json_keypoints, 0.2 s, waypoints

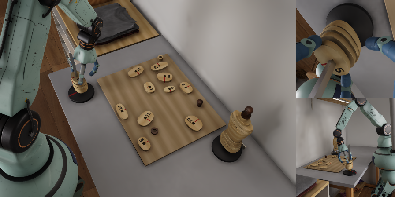R 333 241 113, -31 5 -95, 28 -95 -14, 74, tips 0 -47 147, 36 20 146, -41 24 147. Base. Camera 3 -503 961, 43 43 -80, 73 -68 2
{"arm": {"points": [369.5, 234.9, 226.8, 319.5, 285.9, 119.5, 346.3, 196.5, 105.9], "thumb": [0.0, -46.9, 146.6], "index": [35.6, 20.3, 145.9], "middle": [-41.1, 24.0, 146.7]}, "base": [0.0, 0.0, 0.000]}

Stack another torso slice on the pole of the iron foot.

{"arm": {"points": [369.1, 234.8, 219.3, 321.6, 278.6, 110.8, 344.1, 203.7, 99.5], "thumb": [0.0, -44.9, 146.6], "index": [35.9, 20.3, 145.9], "middle": [-39.1, 22.0, 146.2]}}
